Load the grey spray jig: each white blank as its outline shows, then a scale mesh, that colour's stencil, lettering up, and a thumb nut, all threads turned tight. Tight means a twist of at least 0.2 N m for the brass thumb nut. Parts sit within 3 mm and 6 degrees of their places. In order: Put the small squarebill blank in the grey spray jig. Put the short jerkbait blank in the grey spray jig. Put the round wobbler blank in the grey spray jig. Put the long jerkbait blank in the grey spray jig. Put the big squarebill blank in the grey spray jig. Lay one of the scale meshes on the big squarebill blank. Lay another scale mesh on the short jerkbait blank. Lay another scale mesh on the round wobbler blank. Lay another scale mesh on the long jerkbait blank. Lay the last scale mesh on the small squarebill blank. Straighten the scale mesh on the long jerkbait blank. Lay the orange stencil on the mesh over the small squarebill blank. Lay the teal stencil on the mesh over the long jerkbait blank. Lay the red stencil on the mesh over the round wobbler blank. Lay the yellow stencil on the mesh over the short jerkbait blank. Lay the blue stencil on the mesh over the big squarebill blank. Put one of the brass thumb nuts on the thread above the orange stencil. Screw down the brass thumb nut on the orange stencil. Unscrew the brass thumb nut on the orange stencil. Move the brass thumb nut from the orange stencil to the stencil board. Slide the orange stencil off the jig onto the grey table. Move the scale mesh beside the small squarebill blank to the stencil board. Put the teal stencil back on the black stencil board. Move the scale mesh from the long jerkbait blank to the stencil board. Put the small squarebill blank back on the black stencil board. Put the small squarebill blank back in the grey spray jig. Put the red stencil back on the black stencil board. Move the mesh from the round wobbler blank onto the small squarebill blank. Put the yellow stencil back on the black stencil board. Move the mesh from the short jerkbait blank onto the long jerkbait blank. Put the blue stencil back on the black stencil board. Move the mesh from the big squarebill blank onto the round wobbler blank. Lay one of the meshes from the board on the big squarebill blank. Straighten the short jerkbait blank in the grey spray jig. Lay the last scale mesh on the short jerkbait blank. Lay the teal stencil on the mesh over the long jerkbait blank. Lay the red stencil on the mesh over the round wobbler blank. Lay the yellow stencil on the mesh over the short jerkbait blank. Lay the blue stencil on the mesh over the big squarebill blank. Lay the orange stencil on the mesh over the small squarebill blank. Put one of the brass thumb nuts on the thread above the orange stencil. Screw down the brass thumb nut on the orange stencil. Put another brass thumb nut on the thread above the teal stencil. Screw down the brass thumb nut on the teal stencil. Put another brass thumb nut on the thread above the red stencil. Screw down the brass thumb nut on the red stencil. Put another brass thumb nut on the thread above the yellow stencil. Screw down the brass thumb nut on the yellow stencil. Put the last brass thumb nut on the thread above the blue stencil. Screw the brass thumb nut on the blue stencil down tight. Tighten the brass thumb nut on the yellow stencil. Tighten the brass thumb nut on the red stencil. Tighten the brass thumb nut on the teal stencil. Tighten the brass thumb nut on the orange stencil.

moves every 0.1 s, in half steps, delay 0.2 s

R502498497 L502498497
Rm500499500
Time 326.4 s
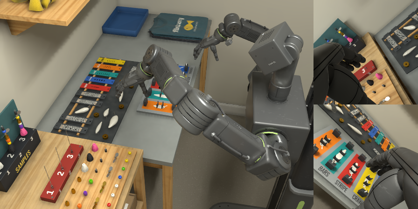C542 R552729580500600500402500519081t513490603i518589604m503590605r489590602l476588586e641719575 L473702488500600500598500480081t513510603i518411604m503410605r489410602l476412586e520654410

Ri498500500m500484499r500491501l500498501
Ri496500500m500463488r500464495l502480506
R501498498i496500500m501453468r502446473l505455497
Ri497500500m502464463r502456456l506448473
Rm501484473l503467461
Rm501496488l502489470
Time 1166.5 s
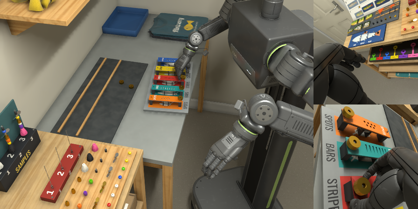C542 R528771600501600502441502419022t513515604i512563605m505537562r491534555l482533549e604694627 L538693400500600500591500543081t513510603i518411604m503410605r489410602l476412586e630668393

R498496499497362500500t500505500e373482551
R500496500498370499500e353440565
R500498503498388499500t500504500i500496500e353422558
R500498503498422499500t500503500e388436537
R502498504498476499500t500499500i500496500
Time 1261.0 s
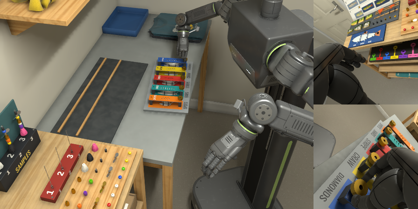C542 R532770639501600500488500401011t513522604i513555605m506537561r492534554l482533549e589690635 L537693400500600500591500543081t513510603i518411604m503410605r489410602l476412586e630668393

R502498501500602500500t502514496i501489496r500500498e593554437
R500498500500608500500t503515496i501488496m500500497r500500498l501501498e594578413
R500498500500610500500r500500498l500500498e586584400
R500500500500612500500m500500497r500500498l500500498
R500500500500612500500e569528427
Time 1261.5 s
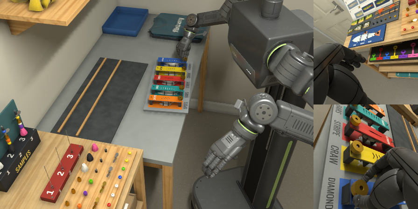C542 R533770639501600500427500432011t511522604i513554605m506536557r492534551l483533546e606701622 L538693400500600500591500543081t513510603i518411604m503410605r489410602l476412586e630668393

R500498500502612501500t504514496m500500498r500500498l500501498
R500498500502610501500e549522429
R500498500502610501500m500501498r500501498
R500498500502610501500e511576391
R500498500502608501500
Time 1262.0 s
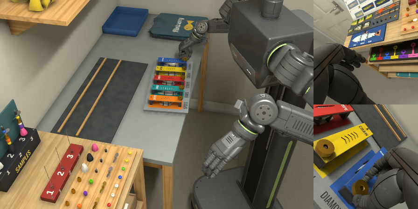C542 R533770639502600499400502507011t512523604i513554605m506537554r492534548l482534544e618707607 L538693400500600500591500543081t513510603i518411604m503410605r489410602l476412586e630668393

R498498499502598501500
R498498499502580501500t503510498i501491498r500501500e465568410
R498498499502552501500t501503499i500497499
R497498500499522502500t500499500i500501500r500499500
R497500500500486500500t500499500r500499500
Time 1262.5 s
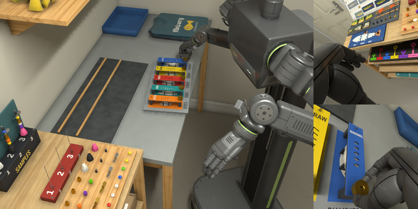C542 R533770639500600499424501565012t511522604i513555605m506538553r492535548l482534544e614723586 L538693400500600500591500542081t513510603i518411604m503410605r489410602l476412586e630668393

R500500500500452500500t501499500i500502500
R500500500501418498500t501498500i500503500
R502500501500394500500t501496500i500505500m500500502r500500501l500500501e523422604
R503502502500382500500t501496500i500505500m500499505r500499502l500500503e494448585
R500500503498376503500m500500505r500499505l500499502e471472570
